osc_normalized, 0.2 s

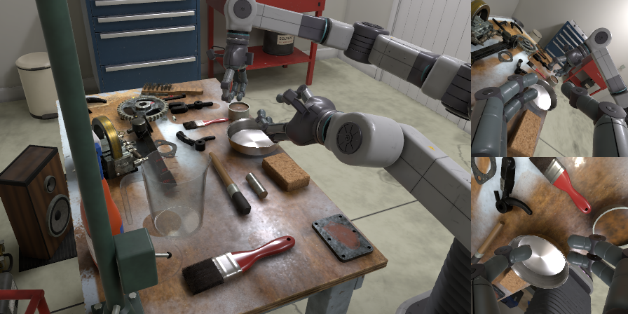R 576 -627 88, 18 25 -95, -65 -69 -30, 41, tips 0 -30 130, 12 29 130, -12 29 131. L 614 -331 217, 10 -97 -23, -76 -23 61, 30, tips 0 24 145, 12 -23 147, -12 -23 147. Camera 968 273 572, -34 -75 -56, -92 40 3

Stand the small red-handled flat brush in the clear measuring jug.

[0.111, -0.077, -0.017, -0.106, 0.025, 0.259, 0.34, 0.000, 0.000, 0.000, 0.000, 0.000, 0.000, 0.000, 0.000, 0.000, 0.000, 0.000, 0.000, 0.000, 0.000, 0.000, 0.53, 0.000, 0.000, 0.000, 0.000, 0.000, 0.000, 0.000, 0.000, 0.000]
